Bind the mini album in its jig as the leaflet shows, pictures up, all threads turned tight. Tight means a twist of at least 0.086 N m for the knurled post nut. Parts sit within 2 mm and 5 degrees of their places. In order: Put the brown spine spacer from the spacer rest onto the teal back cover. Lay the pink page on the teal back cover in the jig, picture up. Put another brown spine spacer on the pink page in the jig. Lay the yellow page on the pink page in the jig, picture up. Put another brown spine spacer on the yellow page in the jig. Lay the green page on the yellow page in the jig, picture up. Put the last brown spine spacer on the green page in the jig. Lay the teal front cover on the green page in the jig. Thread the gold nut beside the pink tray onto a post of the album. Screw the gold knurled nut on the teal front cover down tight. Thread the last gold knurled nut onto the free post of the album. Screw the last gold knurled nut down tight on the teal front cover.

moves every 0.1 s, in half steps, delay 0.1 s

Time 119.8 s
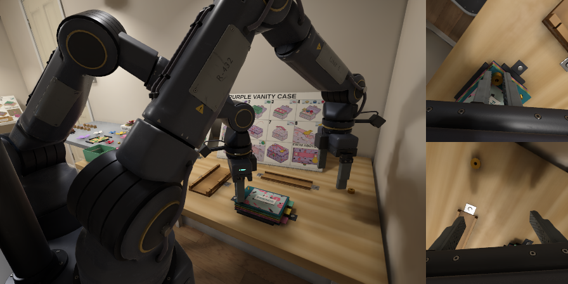C519 R577570375500600500493500400101e518471342 L514581372500600500495500600017e451480352

L498500499500594500500
L497500500500610500500
L498500499500614500500
L498500499500612500500
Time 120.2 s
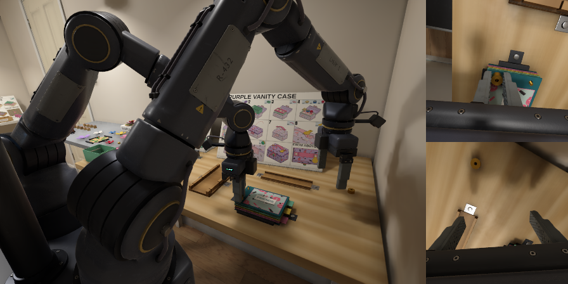C519 R577570375500600500493500400101e518471342 L514581372500600501565499576017e450478359

L498500499499612502500
L498500499499612502500
L497500500497612500500
L497500500498612499500
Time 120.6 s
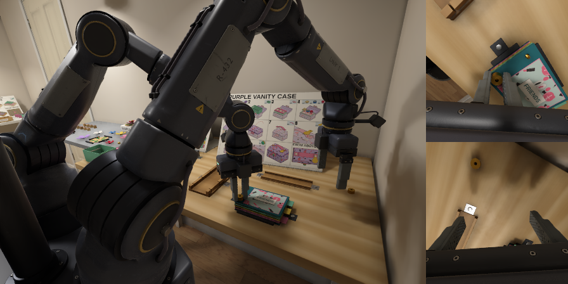C519 R577570375500600500493500400101e518471342 L515581372500600500600500503017e450478369

L497500500500612500500
L496500499500614500500
L496500499500612500500
L496500499499612502500
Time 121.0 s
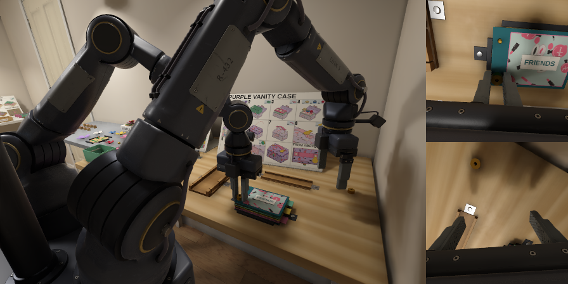C519 R577570375500600500493500400101e518471342 L515581372501600500569500428017e449478377

L497500500499614502500
L497500500500612500500
L497500500500610500500
L498500499500610500500
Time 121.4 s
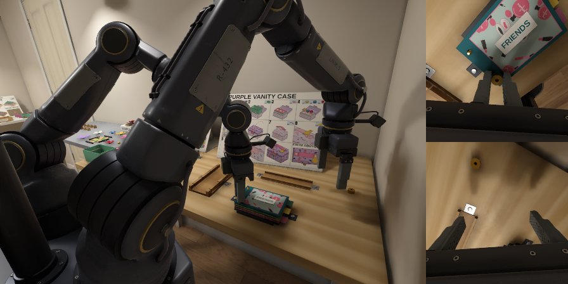C519 R577570375500600500493500400101e518471342 L515581372500600500491500400017e449480386

L497500500500610500500
L497500500500612500500
L497500500500614500500
L497500500500614500500
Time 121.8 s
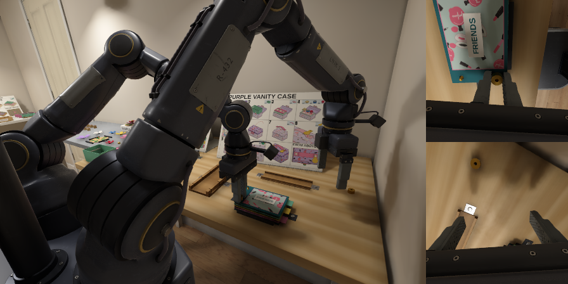C519 R577570375500600500493500400101e518471342 L514581372500600500421500439017e449484393

L497500500500612500500
L497500500500612500500
L498500499499612502500
L498500499499614502500
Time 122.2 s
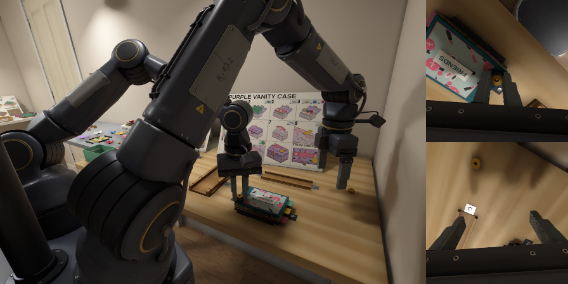C519 R577570375500600500493500400101e518471342 L514581372500600500402500518017e449488400

L498500499500612500500
L497500500500612500500
L497500500500612500500
L498500499500614500500
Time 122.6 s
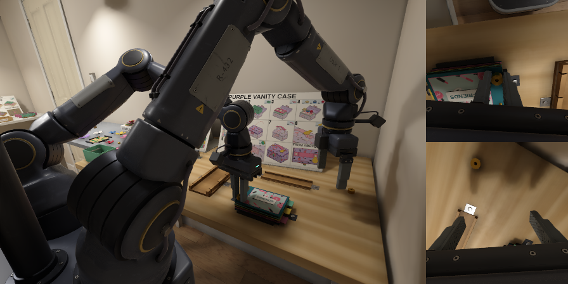C519 R577570375500600500493500400101e518471342 L514581372500600501448499585017e450493405

L498500499500612500500
L498500499498612499500e502530525
L498500499497606500500
L498500499500566500500
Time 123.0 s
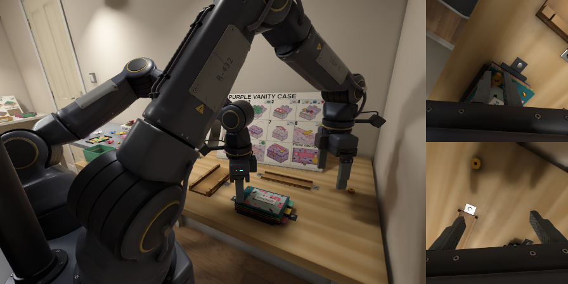C519 R577570375500600500493500400101e518471342 L514581373500600500517500598017e450497408

L498500499500524500500
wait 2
L498500499500500500510
L498500499500500500507
hold
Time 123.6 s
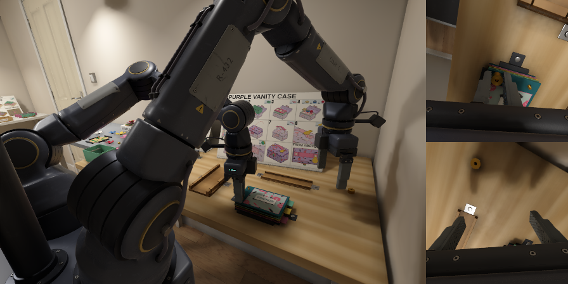C519 R577570375500600500493500400101e518471342 L514581373500600500537500593017e450499410

hold
L497500500500492500500
L496498499500452500500
L496498499500410500500
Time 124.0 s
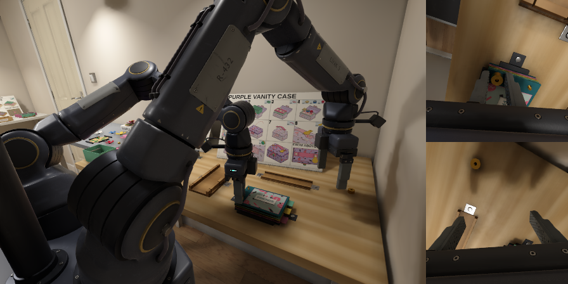C519 R577570375500600500493500400101e518471342 L515581372500600500522500597024e450498409

L498498499501392498500
L497498500501388498500
L497498500500390500500e499484486
L497498500500386500500
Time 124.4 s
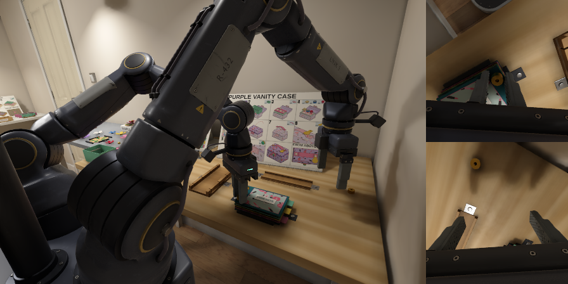C519 R577570375500600500493500400101e518471342 L514581372500600500444500583024e450493405

L497498500500388500500
L498498499501388498500
L498498499501388498500
L498498499500388500500
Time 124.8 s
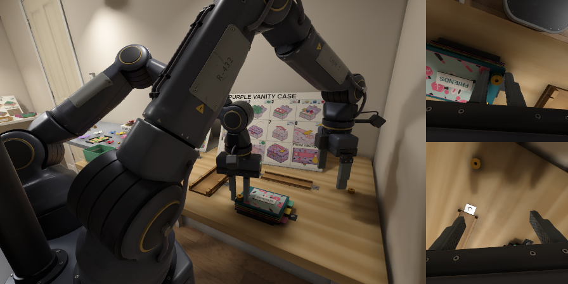C519 R577570375500600500493500400101e518471342 L515581372500600500401500515024e449488399

L497498500500386500500
L497498500500386500500
L497498500500386500500
L497498500500388500500
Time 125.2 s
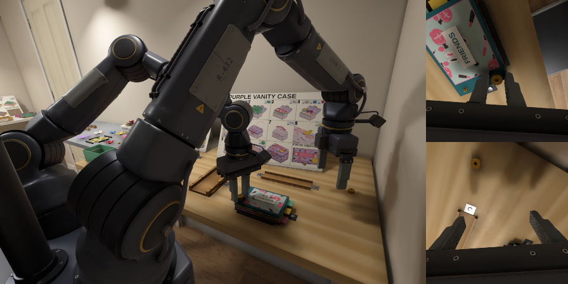C519 R577570375500600500493500400101e518471342 L515581372500600500423500436024e449484393

L497498500500388500500
L497498497500388500500
L497498497501388498500
L498498499501390498500
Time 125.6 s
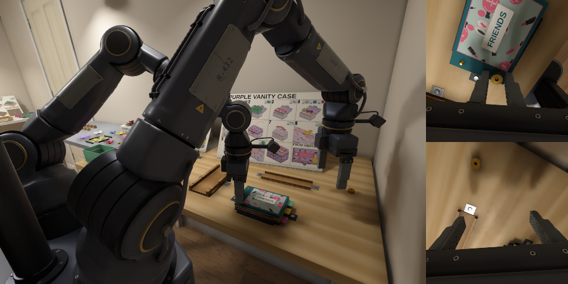C519 R577570375500600500493500400101e518471342 L515581372500600500496500400024e449480385

L497498500500386500500
L497498500500388500500
L497498500500390500500
L497498500500390500500
